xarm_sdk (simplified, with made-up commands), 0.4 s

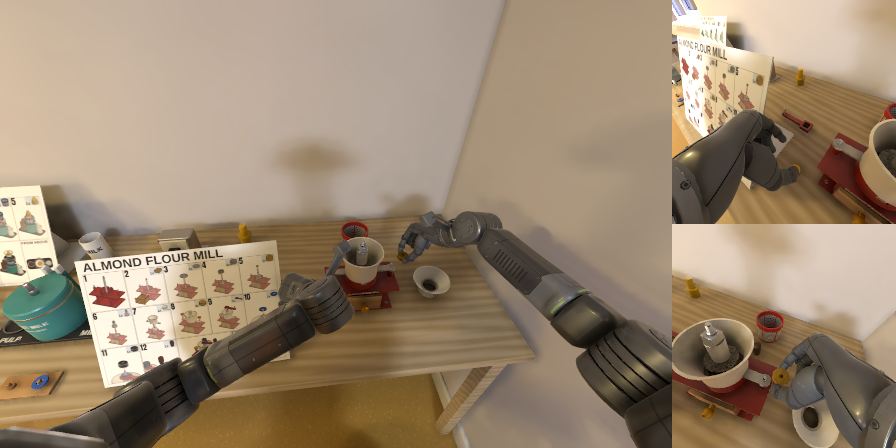R 638 -29 158, -15 40 -91, 94 35 0, 12, tips 15 28 124, 16 65 126, 6 45 63, -10 42 56, -22 42 51. L 465 182 152, 49 -10 -87, -20 -98 -1, 26, tips 15 -18 124, 15 -76 126, 6 -43 74, -10 -40 66, -21 -39 60. Base. Camera 81 22 693, 75 19 -63, 24 -97 0
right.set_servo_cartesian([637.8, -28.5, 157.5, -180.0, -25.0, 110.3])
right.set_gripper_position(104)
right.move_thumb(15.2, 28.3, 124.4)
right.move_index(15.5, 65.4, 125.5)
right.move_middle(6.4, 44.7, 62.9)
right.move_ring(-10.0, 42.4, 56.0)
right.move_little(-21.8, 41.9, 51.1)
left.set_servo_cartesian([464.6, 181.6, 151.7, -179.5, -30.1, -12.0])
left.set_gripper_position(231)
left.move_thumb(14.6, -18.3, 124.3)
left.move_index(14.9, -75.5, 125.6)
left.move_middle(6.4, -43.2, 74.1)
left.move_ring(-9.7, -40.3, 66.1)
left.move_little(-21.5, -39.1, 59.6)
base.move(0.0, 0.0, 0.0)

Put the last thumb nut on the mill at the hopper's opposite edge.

right.set_servo_cartesian([640.0, -29.8, 157.3, -180.2, -25.0, 110.3])
right.set_gripper_position(0)
right.move_thumb(16.3, 40.0, 121.4)
right.move_index(17.0, 54.3, 122.4)
right.move_middle(6.4, 44.2, 63.2)
right.move_ring(-10.4, 41.9, 56.4)
right.move_little(-21.4, 41.9, 51.3)
left.set_servo_cartesian([465.6, 181.3, 82.0, -179.6, -32.8, 18.8])
left.set_gripper_position(228)
left.move_thumb(14.8, -18.1, 124.3)
left.move_index(14.9, -75.4, 125.2)
left.move_middle(6.3, -43.3, 73.6)
left.move_ring(-9.8, -40.5, 65.5)
left.move_little(-21.3, -39.2, 59.6)
